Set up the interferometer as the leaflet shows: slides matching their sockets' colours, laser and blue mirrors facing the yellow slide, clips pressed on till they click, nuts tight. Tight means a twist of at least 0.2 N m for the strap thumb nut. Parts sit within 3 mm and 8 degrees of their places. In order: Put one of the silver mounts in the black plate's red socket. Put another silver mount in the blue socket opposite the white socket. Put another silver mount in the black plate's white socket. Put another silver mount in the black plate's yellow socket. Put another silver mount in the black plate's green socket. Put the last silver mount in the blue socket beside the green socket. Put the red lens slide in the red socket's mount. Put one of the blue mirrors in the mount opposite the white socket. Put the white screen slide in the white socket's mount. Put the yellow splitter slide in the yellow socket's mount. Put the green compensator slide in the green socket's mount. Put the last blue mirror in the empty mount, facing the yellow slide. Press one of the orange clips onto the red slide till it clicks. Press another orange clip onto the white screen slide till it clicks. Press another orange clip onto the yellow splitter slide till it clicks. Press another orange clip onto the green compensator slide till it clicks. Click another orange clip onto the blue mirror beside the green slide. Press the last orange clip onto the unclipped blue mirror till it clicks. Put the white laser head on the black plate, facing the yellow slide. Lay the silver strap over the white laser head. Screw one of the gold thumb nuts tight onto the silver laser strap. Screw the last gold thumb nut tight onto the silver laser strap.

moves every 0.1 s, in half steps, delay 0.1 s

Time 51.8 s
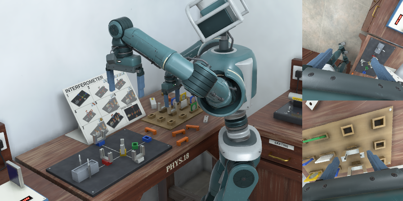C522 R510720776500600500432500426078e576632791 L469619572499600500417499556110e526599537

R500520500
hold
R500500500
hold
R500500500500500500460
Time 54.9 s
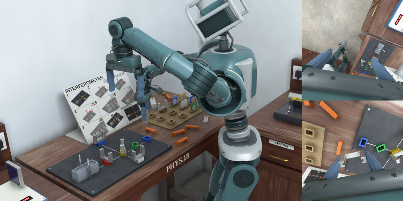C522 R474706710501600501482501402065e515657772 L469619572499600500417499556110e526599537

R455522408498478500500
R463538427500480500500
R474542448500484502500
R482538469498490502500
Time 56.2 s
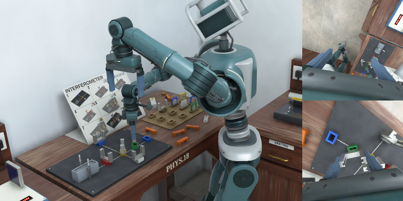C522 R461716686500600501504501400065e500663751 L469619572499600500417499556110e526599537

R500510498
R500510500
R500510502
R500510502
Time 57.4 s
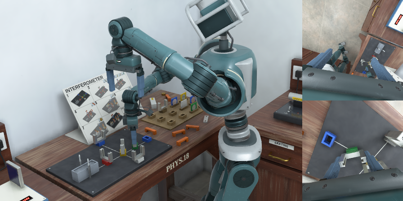C522 R461722686500600501504501400065e501665750 L469619572499600500417499556110e526599537

hold
R500502500500500500513
hold
hold
hold
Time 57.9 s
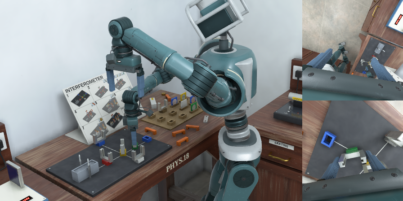C522 R461723686500600501504501400077e501666750 L469619572499600500417499556110e526599537

hold
hold
R502466502
R505434512500504500500
R514430549500512500500
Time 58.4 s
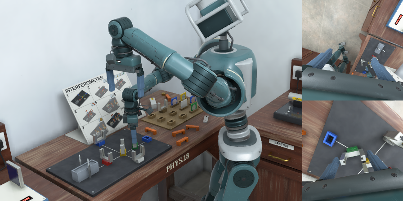C522 R462718686500600500504500400078e500665751 L468619572499600500417499556110e526599537

R527448588500520500500
R534470611500524500500
R535488617500526500500
R537498617500526498500
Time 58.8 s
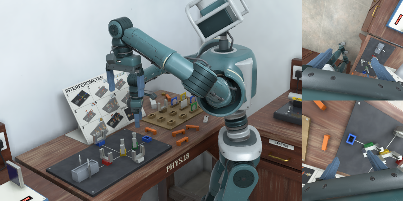C522 R468708706499600500489500401078e509658765 L469619572499600500417499556110e526599537

R537500617500524498500
R537500617500524498500
R537502617500526500500
R537500617500526500500
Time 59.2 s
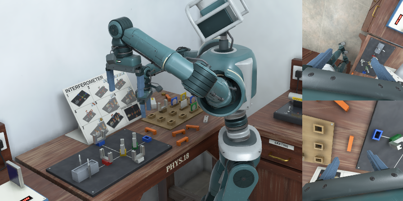C522 R477708731500600500470500405078e529654782 L469619572499600500417499556110e526599537

R537500617500524498500
R537500619500524498500
R537502619502524500500
R537502617502526500500
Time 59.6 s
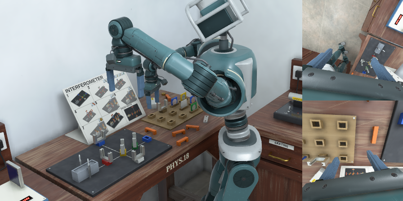C522 R486708757500600499453499412078e550646790 L469619572499600500417499556110e526599537

R536504613500524500500
R532512603500522500500
R527520588500520500500
R521526566502516500500
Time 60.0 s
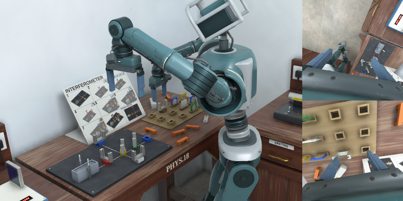C522 R494710780499600499438499422078e565639792 L469619572499600500417499556110e526599537

R515526545502510500500
R508518523500506498500
hold
hold
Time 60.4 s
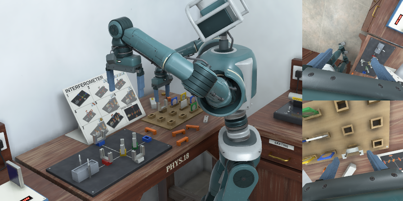C522 R497715788500600499432499426078e568637792 L469619572499600500417499556110e526599537

hold
hold
R498522500
R498544500
R500548500502500502500
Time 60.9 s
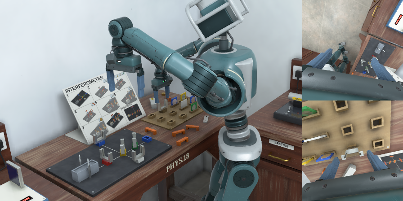C522 R496718788500600499432500426078e568638792 L469619572499600500417499556110e526599537

R500536500502498502500
R502520500
hold
hold
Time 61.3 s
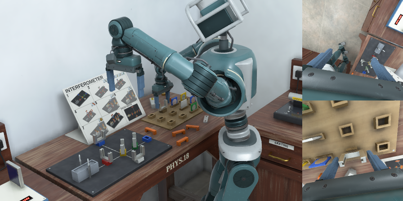C522 R496724788499600500433500426078e566640792 L469619572499600500417499556110e526599537

hold
R500500500500500500460
R500500500500500500460
R500500500500500500460
R500500500500500500460
R498500500500500500490
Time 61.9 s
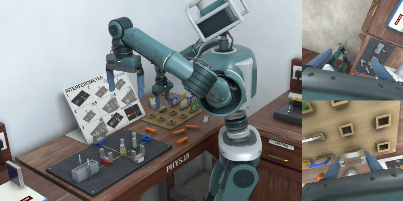C522 R496724788499600500433500426066e566640792 L469619572499600500417499556110e526599537

R500500500500500500490
R500500500500500500490
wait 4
R498466494500508500500
R495434482500516500500
R488418451498532500500
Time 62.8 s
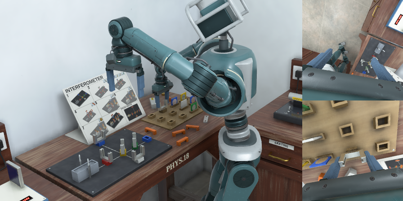C522 R496722788500600501431500427065e566639792 L468619572499600500417499556110e526599537

R481422426500548500500
R477446404500554500500
R474474390500556500500
R473490382500556500500
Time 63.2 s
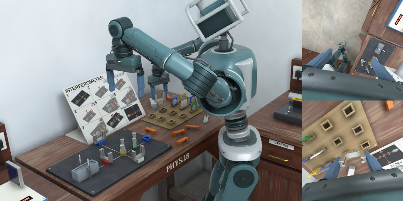C522 R493706773500600501412500452065e564639792 L469619572499600500417499556110e526599537

R473496380498556500500e423536488
R475500380498558500500e415532482
R475500382500558500500
R473500382500556500500
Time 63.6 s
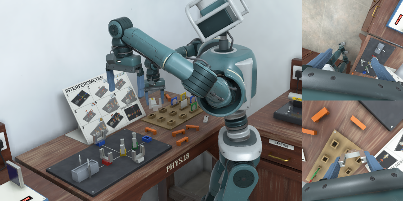C522 R486705747500600500400500492065e548647790 L469619572499600500417499556110e526599537

R473500380498556502500
R475504382500558502500
R476510386500556500500
R477522400498550500500
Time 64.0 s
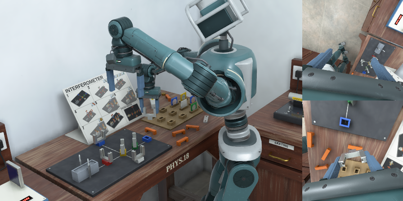C522 R480706722500600501406500534065e527656780 L469619572499600500417499556110e526599537

R482536418498544500500
R488542441500536500500
R493536463500526502500
R497520482500514502500
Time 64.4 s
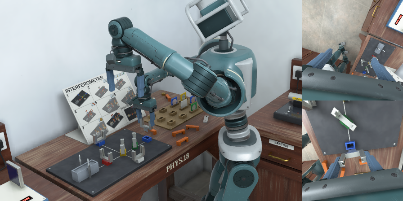C522 R475712704501600501422500563065e514664768 L468619572499600500417499556110e526599537

R500508494
hold
hold
hold
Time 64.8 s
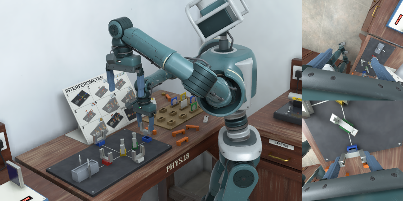C522 R475715701500600501426499568065e513666766 L469619572499600500417499556110e526599537

R500504502
R500508502
R500510502
R500510500
R500512500
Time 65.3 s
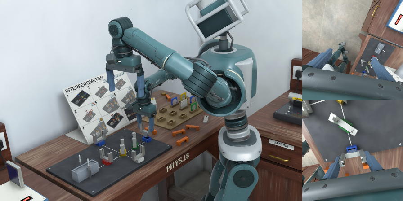C522 R475717702500600501426499568065e513667766 L469619572499600500417499556110e526599537

R500512500
R500510500
R500508500
R500510502500500500500
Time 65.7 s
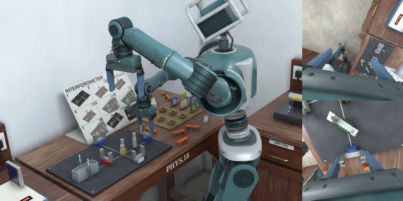C522 R475719701500600500426500567065e514668766 L469619572499600500417499556110e526599537

R500510500
R500508500
R500508500
R500508500
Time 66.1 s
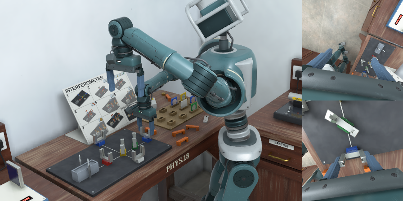C522 R475721701500600500426500568065e514669766 L469619572499600500417499556110e526599537

R500506500
hold
R500502500
hold
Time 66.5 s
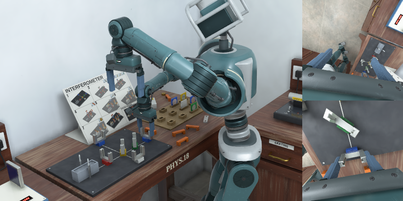C522 R475723701500600500426500567065e514669766 L469619572499600500417499556110e526599537

R500500500
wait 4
R500500500500500500513
hold
hold
hold
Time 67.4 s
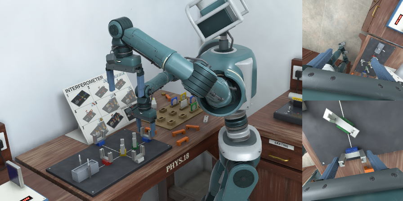C522 R475723701500600501426500567078e514669765 L469619572499600500417499556110e526599537

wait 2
R502468502
R507438511
R527436538
R551452568
